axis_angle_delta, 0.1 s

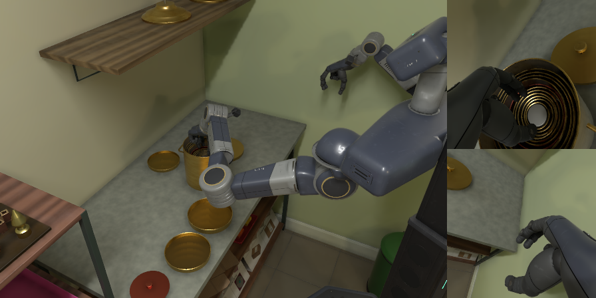R 545 -269 288, 0 1 -100, 97 25 0, 54, tips 15 12 125, 24 81 125, 6 81 125, -10 40 66, -21 39 59. L 647 268 146, 0 -1 -100, -100 -2 0, 45, tips 15 -16 125, 24 -77 125, 6 -77 125, -10 -41 64, -22 -40 58. Base. Camera -377 813 970, 69 -42 -58, -53 -85 -1

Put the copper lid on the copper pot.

right position: 0.0 0.0 0.0; gripper: 5.4; thumb: 0.0 0.0 0.0; index: 0.0 0.0 0.0; middle: 0.0 0.1 0.0; ring: 0.0 0.0 0.0; little: 0.0 0.0 0.0
left position: 0.0 0.0 4.5; rotation: 0.58 0.66 -0.48 0.1; gripper: 4.5; thumb: 0.0 0.0 0.0; index: 0.0 0.0 0.0; middle: 0.0 0.0 0.0; ring: 0.0 0.0 0.0; little: 0.1 0.0 0.1
base: 0.0 0.0 0.0
